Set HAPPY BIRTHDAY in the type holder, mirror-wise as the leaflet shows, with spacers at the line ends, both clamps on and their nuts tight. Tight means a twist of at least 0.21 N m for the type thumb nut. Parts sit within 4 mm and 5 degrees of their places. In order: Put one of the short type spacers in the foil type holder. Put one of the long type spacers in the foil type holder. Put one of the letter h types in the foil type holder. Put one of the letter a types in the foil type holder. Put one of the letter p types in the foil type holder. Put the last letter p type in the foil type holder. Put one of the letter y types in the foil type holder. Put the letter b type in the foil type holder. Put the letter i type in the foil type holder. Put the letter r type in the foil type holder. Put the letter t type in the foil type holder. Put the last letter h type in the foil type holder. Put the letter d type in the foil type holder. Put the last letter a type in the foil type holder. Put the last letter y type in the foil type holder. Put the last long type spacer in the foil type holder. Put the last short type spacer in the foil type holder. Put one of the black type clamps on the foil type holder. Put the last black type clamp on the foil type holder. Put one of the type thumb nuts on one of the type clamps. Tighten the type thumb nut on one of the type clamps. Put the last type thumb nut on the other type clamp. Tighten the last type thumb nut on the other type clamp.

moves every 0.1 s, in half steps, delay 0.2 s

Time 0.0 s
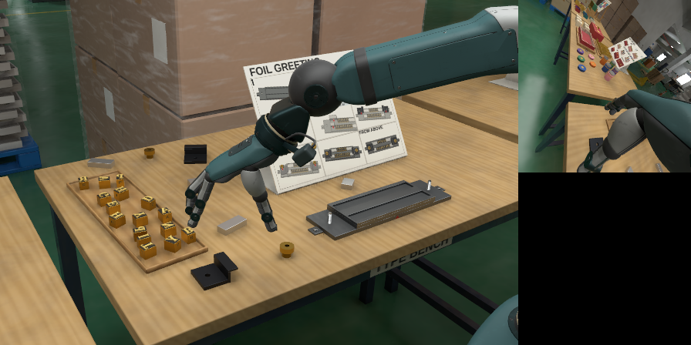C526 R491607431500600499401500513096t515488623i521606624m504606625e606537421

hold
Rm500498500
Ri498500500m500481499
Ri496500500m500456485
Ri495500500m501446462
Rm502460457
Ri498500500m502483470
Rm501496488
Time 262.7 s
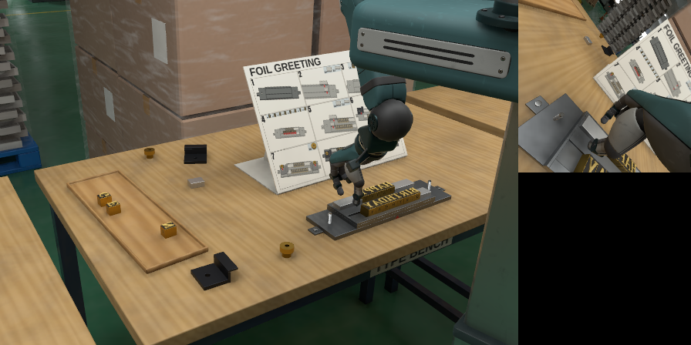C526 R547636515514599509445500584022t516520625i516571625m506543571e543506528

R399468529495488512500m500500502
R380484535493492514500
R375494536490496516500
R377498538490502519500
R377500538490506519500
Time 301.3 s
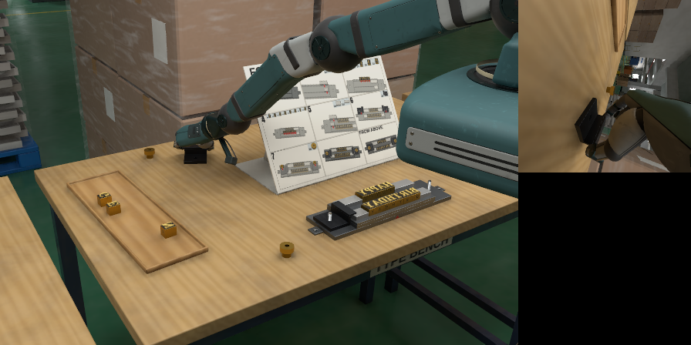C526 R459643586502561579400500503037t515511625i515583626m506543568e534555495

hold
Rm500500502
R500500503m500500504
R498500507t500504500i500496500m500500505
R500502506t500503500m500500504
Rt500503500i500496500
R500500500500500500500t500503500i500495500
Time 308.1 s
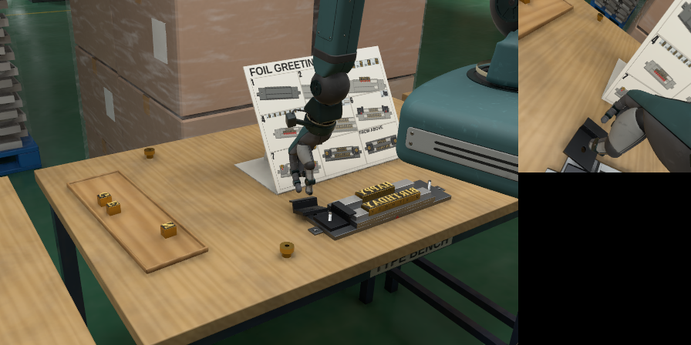C526 R525638520507593464465537586021t515522625i515572626m506544574e545492500

R500532503
R500528503500502500500t500507500i500495500
R500518500
Rt500507500i500495500
R500500500500500500500t500506500i500494500
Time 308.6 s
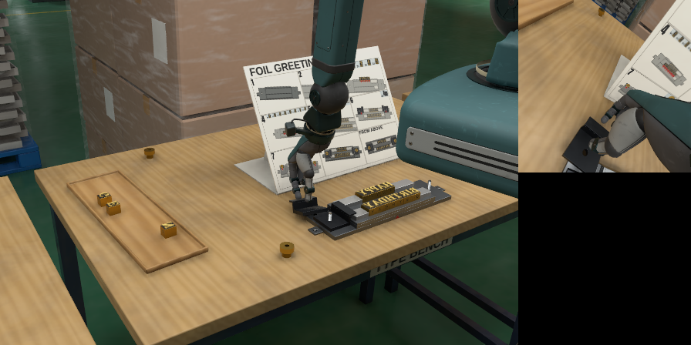C526 R525644520507593463466537586017t515525625i515570626m506544574e543498502

Rt500505500i500495500
Rt500506500i500494500
Rt500501499i500494500
Rt500505498i500496498m500500499
Rt500509497i501493497m500500497
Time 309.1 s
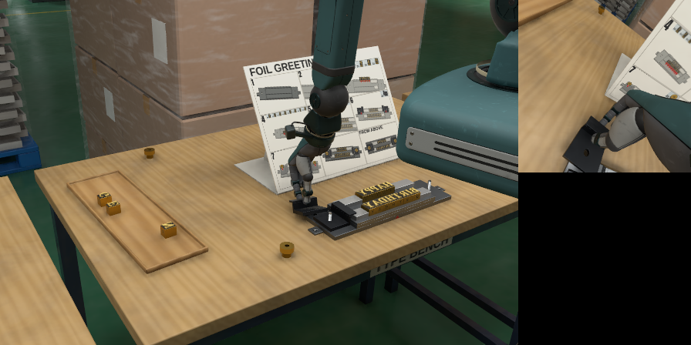C526 R525644520507593463466537586007t515532625i515563626m506544574e543498502

hold
Rm500500497
R496498501503500503500m500500497
R492496499508500506500m500500497
R482496497512502511500
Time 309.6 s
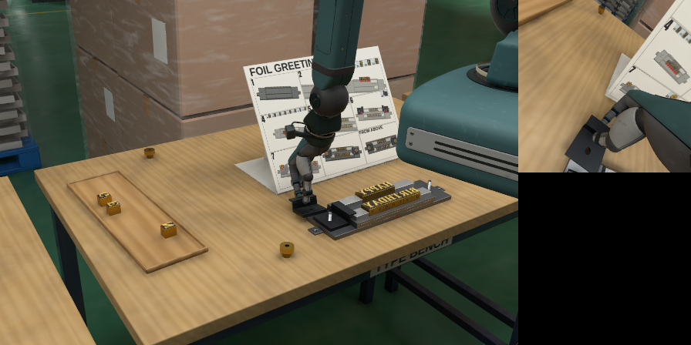C526 R525644520507593463466537586004t515533624i515562625m506544571e543498502

R476496497515502514500t502506499m500500497
R472498498515502514500
R470498499513502515500
R471498494521502521500m500500497
R474496488530502529500
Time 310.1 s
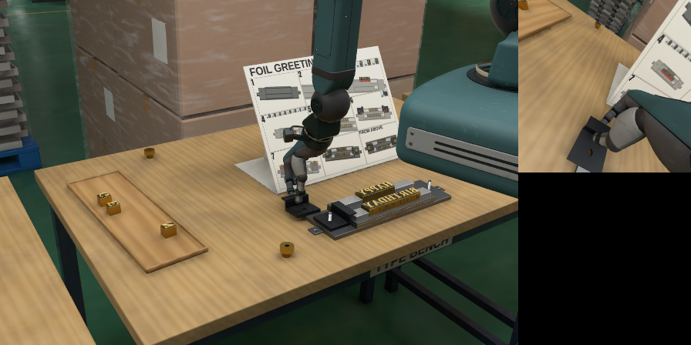C526 R519644520497596474464524590002t515535624i516561625m507544567e540499500

R474498488525502526500
R471498491513502518500
R469500492505498509500
R468500493504492502500
R467500492508476491500
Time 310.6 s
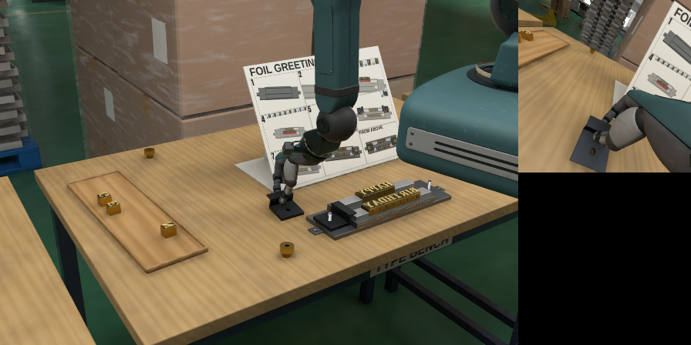C526 R511643519478597490463501593003t515535624i516561625m507544564e535504498

R462500490511460480500
R463498487516452476500
R464498486519448476500
R466498485522446476500
R469498482526442478500
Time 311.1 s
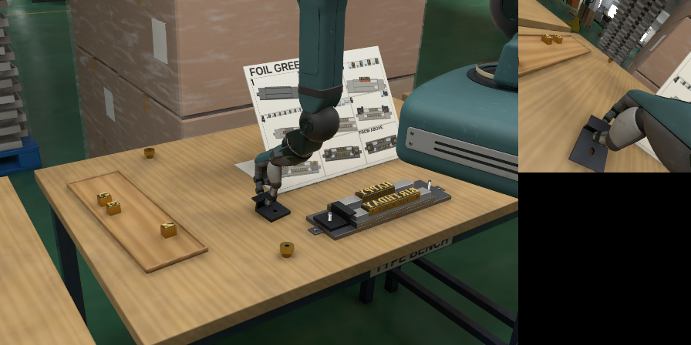C526 R503643517494600496438499578003t516535624i516561625m507544564e530503493

R476500478534438478500
R485502476543432479500
R493502474550432481500
R498502476556434486500
R503506476562440492500
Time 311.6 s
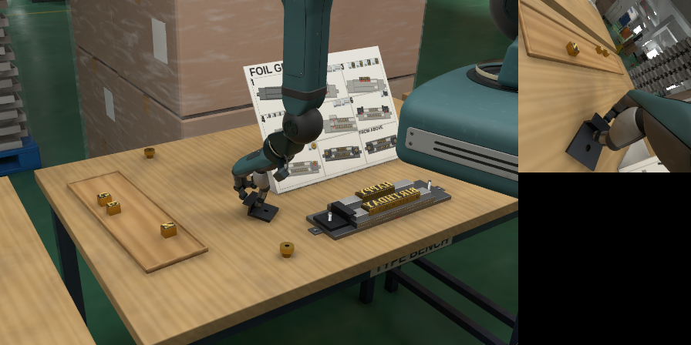C526 R497643513509596528406499533002t517536624i516560624m507544564e525504488

R503508479561448497500
R504506483551462501500
R504504489535478501500t499503499i500497500
R503502495518490503500t500501500i500499500
R502502499507496502500t500498500i500502500
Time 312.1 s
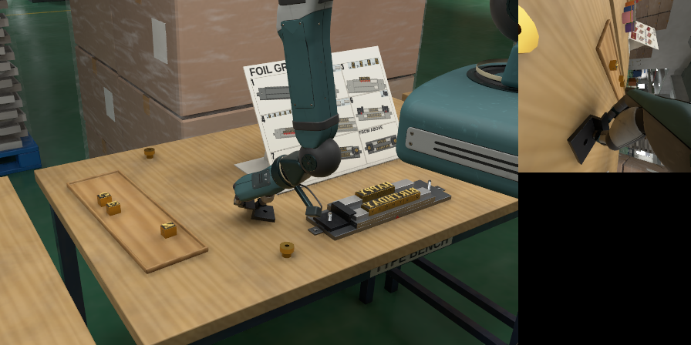C526 R497643510492570571401500489000t517537624i516559624m507544564e520516486

Rt500496500i500504500
Rt500494500i500506500
Rt499488500i499512500m500498503
Rt499489500i499513500m500499507
Ri499512500m500499507
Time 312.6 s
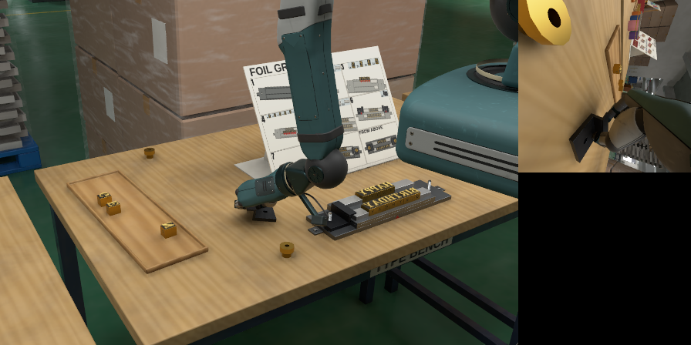C526 R497643510489566574401500486008t516532624i516565625m507544564e520518486

Ri500505500m500501506
Ri500497501
Ri500494501m500501502
hold
R500498500t500492501i500505500m500500501
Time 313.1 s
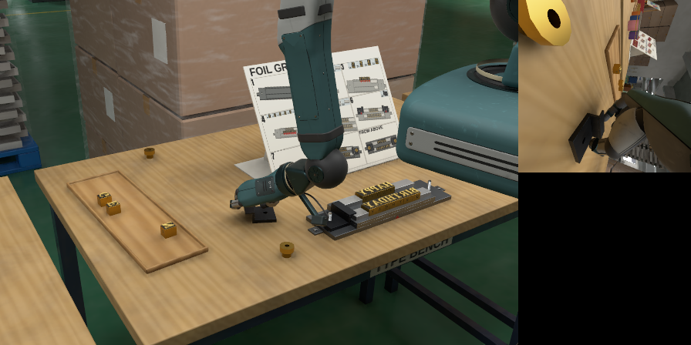C526 R497643509489566574401500486022t515522624i515575625m507543573e520518486

R501488502497504503500t500482501i500517500
R504478505490510506500
R505476506467528520500
R504484507446548536500t500496499
R502488511433562548500
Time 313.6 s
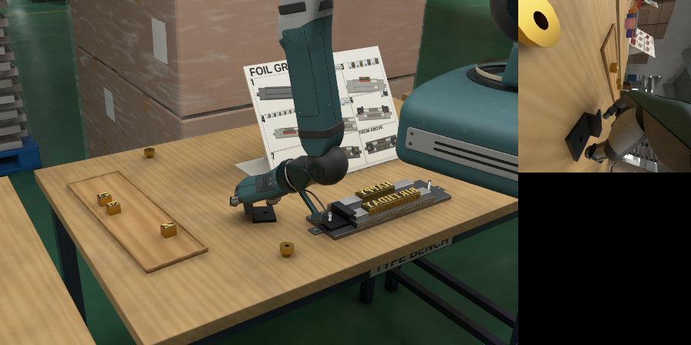C526 R498641510491570571401496491044t515506625i515588626m507543574e521514486

R505492512431566552500
R505492512429568553500
R509494511431570555500
R509496511431572557500
R511498509432570556500
